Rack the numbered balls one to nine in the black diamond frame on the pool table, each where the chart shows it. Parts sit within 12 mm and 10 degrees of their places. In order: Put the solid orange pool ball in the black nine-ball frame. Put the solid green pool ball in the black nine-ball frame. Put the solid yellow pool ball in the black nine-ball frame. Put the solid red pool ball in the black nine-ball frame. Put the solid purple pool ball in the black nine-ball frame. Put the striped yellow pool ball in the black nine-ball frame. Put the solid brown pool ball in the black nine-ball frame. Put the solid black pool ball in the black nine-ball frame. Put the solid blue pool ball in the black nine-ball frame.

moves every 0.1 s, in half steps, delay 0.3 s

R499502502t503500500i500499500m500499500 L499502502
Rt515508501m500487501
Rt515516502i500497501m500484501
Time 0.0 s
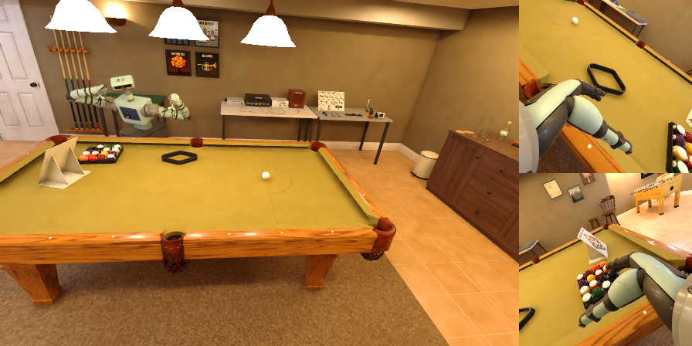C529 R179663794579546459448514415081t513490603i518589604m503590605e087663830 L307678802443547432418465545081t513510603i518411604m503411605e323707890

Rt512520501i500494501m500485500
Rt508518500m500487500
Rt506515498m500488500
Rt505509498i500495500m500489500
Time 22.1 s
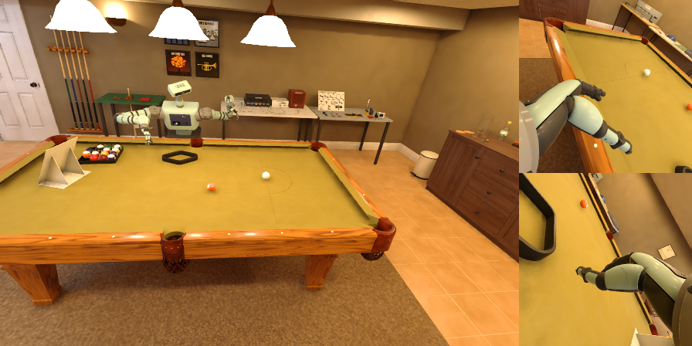C529 R292712719497593464553471421015t555532596i519570606m504550605e213689781 L446678829474547416407465510081t513510603i518411604m503411605e427708917

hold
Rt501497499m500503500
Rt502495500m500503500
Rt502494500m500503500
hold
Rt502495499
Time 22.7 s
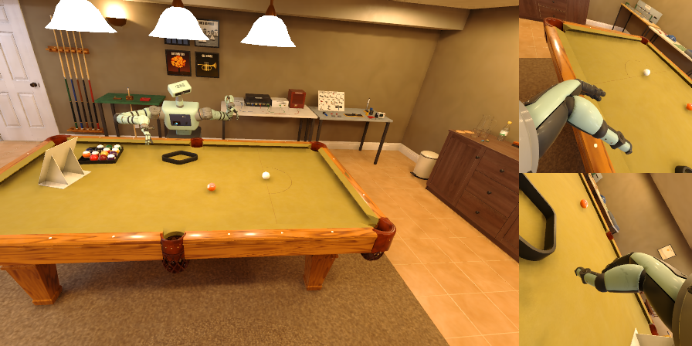C529 R292712719497593464553471421021t556529595i518572606m504553605e213689781 L446678829474547416407465510081t513510603i518411604m503411605e427708917

Rt502495499
hold
Rt501498499
hold
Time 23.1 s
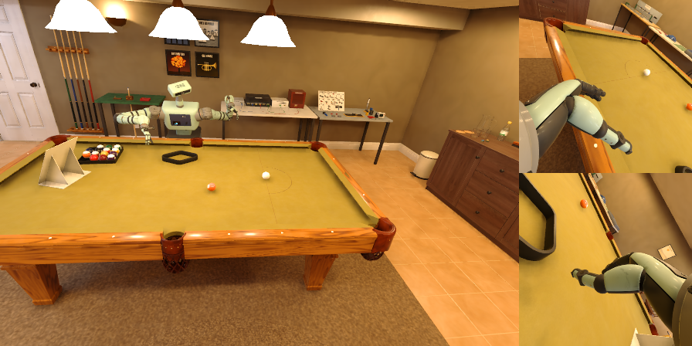C529 R292712719497593464553471421027t558524595i518573606m504555605e213689781 L446678829474547416407465510081t513510603i518411604m503411605e427708917

Rt501500499
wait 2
R503500502t501500500
hold
Rt501500500
Rt501501499
hold
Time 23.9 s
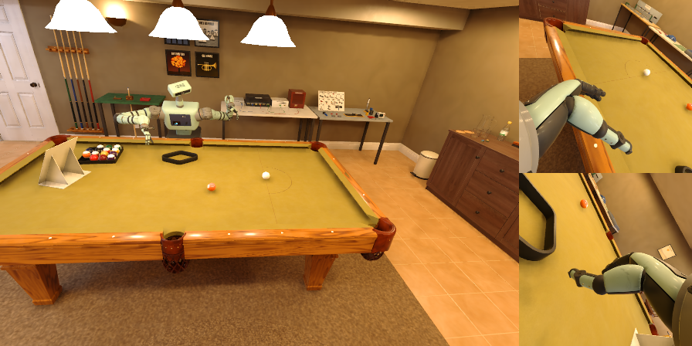C529 R292712719497593464553471421031t560520593i518573606m504556605e214689781 L446678829474547416407465510081t513510603i518411604m503411605e427708917

hold
B500501500
Rt501500500 B500504500
L503504502 B499507500
Rt501500500 B499511499
Rt501500499 B498515499
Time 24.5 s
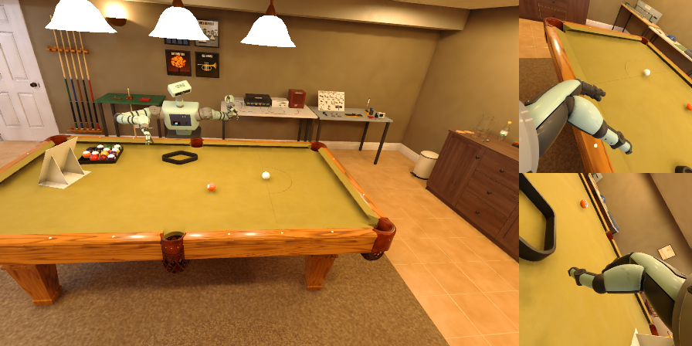C529 R292712719498593464553471421030t562521592i518573606m504556605e214689781 L446678829474547416407465510081t513510603i518411604m503411605e428708917

B498519499
Rt501500499 B498522499
B497526499
Rt501500499 B496529498
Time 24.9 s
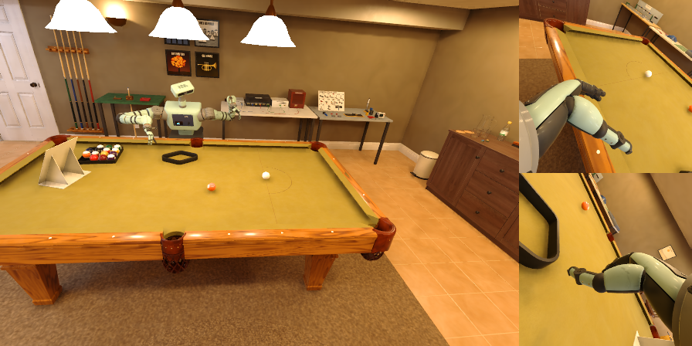C529 R297712720497593464553471420031t563521592i518573606m504556605e218689782 L451678830473547416407465510081t513510603i518411604m503411605e432707918

B496533498
B496536498
B496539498
Rt501500500 B496542498
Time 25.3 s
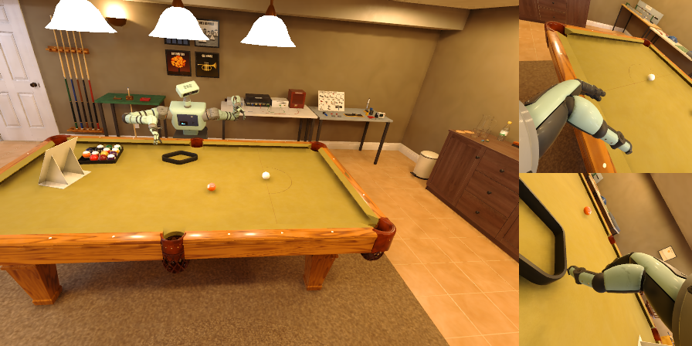C529 R307712723497593465553471420031t564521591i518573606m504556605e228688786 L461678832473547416407465510081t513510603i518411604m503411605e443707920

B495545497
B494548497
Rt501501499 B494551497
B494554497
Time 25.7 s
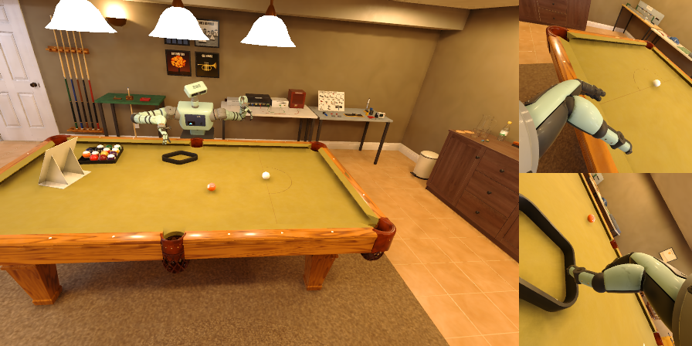C529 R325712727497593465552471420031t564521591i518573606m504556605e244688791 L480678836472547416407465511081t513510603i518411604m503411605e460707923

B494556497
B494559497
B493561497
B493563497
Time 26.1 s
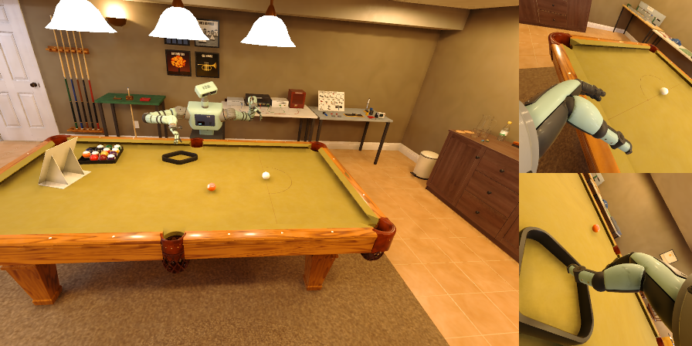C529 R343712733497593464552471419030t565522590i518573606m504556605e265688797 L499678840472547416407465512081t513510603i518411604m503411605e483707928

B493566496
B493567496
B493568496
B492568496
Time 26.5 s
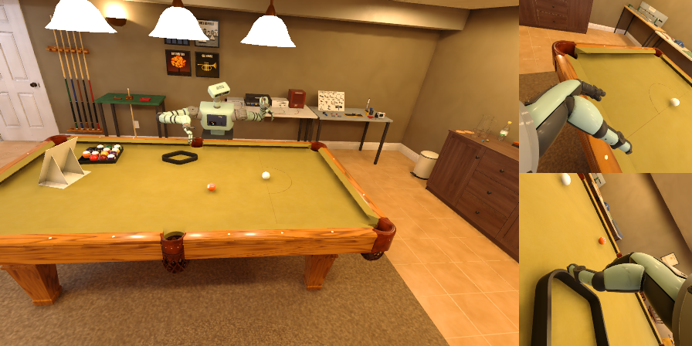C529 R373712740496593464551471419030t566522590i518573606m504556605e291688804 L530678846471547417407464513081t513510603i518411604m503411605e510707933

B492570496
B492572496
B492573496
B492573496
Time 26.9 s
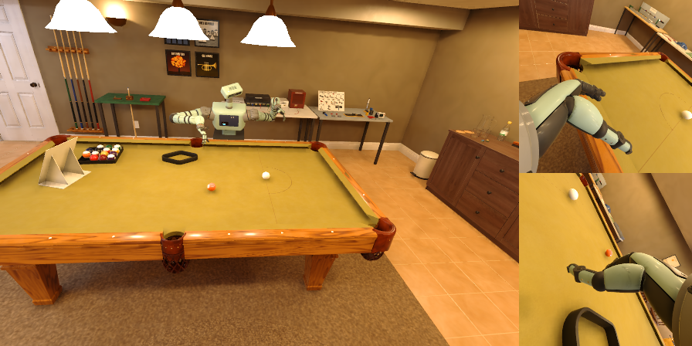C529 R400713746496593465550471418030t566522590i518573606m504556605e320688812 L558678850470547417407465514081t513510603i518411604m503411605e540707938

B492574496
B492574496
B492574496
B492573496
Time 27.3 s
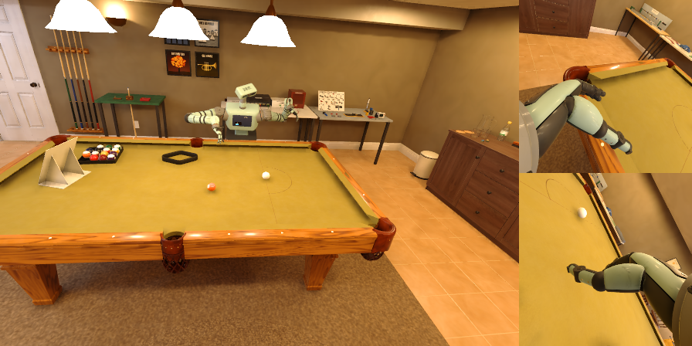C529 R430712753495593465549471418030t566522590i518573606m504556605e351688819 L590678855469547418408465515081t513510603i518411604m503411605e572707943

B492574496
R499502502 B492574496
B492573496
B492571496
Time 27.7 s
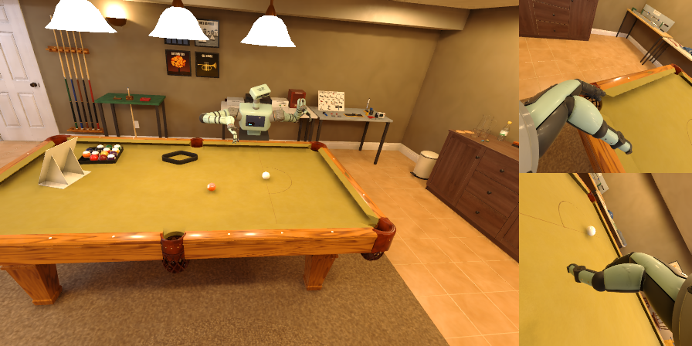C529 R461712760495593465548471417030t566522590i518573606m504556605e382688827 L622678859468547418408465516081t513510603i518411604m503411605e605707947

B492570496
B492569496
B493568496
B493567496
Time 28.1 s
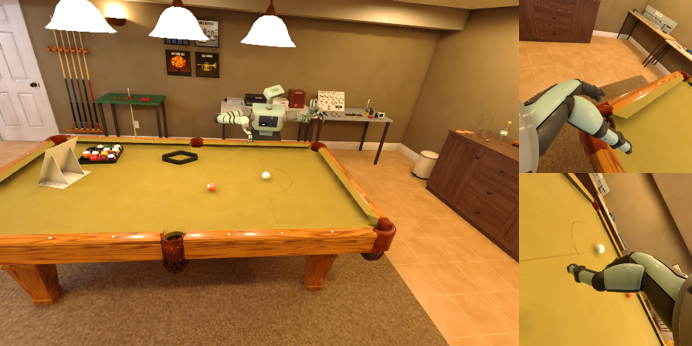C529 R491712766494593465547471416030t566522590i518573606m504556605e413688834 L653678863467547418408465517081t513510603i518411604m503411605e638707952

B493565496
B493562497
B493560497
B494558497
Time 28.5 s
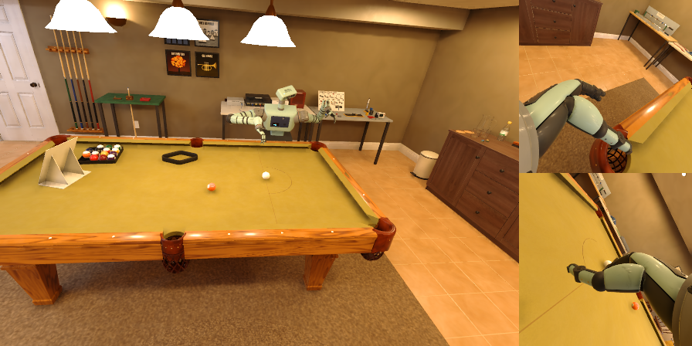C529 R520712771494593465546471416030t566522590i518573606m504556605e443688840 L683678867466547419408465518081t513510603i518411604m503411605e669707955

B494556497
B494554497
B494551497
B495547497
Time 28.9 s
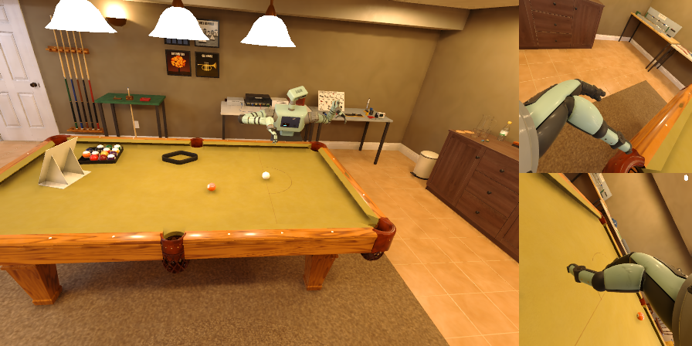C529 R544712775494593465545471415030t566522590i518573606m504556605e469688845 L709678869465547419408465519081t513510603i518411604m503411605e696707958

B495545497
B495542498
B496538498
B496535498
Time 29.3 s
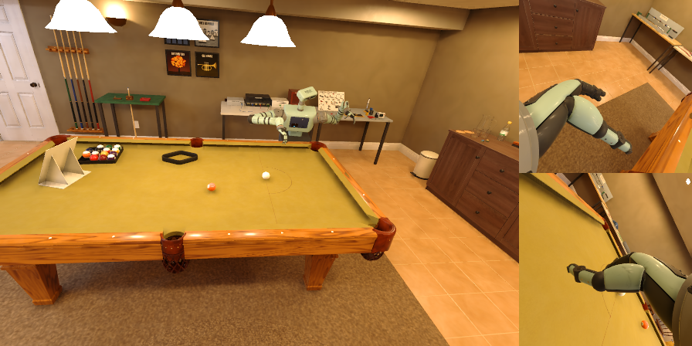C529 R565712779493593465544471415030t566522590i518573606m504556605e491688850 L730678871464547419409465520081t513510603i518411604m503411605e719707960

B496532498
B497529498
B498525499
B498522499
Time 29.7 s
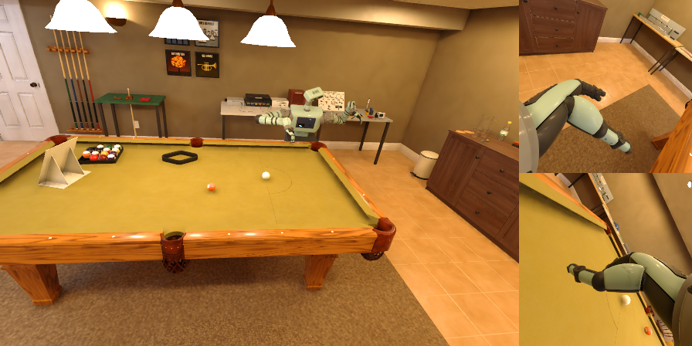C529 R581712781493593465543471415030t566522590i518573606m504556605e507688853 L747678873463547420409465521081t513510603i518411604m503411605e737707962

B498518499
B498514499
B499510499
B499507500
